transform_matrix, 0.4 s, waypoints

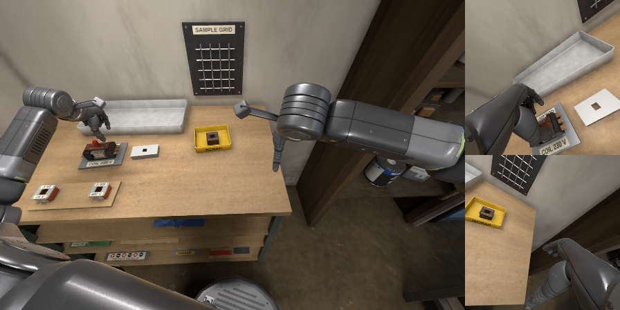R 436 10 221, 0 0 -100, 100 0 0, 96, tips 15 -12 123, 21 106 124, 4 106 125, -13 107 122, -28 104 102. L 432 630 126, 0 0 -100, -89 -45 0, 33, tips 15 -12 125, 15 -78 126, 7 -43 70, -10 -41 62, -22 -40 56. Base. Camera 70 27 591, 63 20 -75, 30 -95 0
right matrix: 0.001 1.000 -0.002 0.436 1.000 -0.001 -0.002 0.010 -0.002 -0.002 -1.000 0.221; gripper: 0.096; thumb: 0.015 -0.012 0.123; index: 0.021 0.106 0.124; middle: 0.004 0.106 0.125; ring: -0.013 0.107 0.122; little: -0.028 0.104 0.102
left matrix: 0.453 -0.892 -0.001 0.432 -0.892 -0.453 0.001 0.630 -0.001 0.001 -1.000 0.126; gripper: 0.033; thumb: 0.015 -0.012 0.125; index: 0.015 -0.078 0.126; middle: 0.007 -0.043 0.070; ring: -0.010 -0.041 0.062; little: -0.022 -0.040 0.056
base: 0.000 0.000 0.000

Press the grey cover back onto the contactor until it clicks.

right matrix: 0.001 1.000 -0.001 0.436 1.000 -0.001 -0.001 0.010 -0.001 -0.001 -1.000 0.220
left matrix: 0.452 -0.892 -0.001 0.467 -0.892 -0.452 -0.003 0.546 0.002 0.002 -1.000 0.102; gripper: 0.069; thumb: 0.015 0.011 0.124; index: 0.015 -0.103 0.125; middle: 0.007 -0.044 0.073; ring: -0.010 -0.041 0.063; little: -0.022 -0.040 0.058
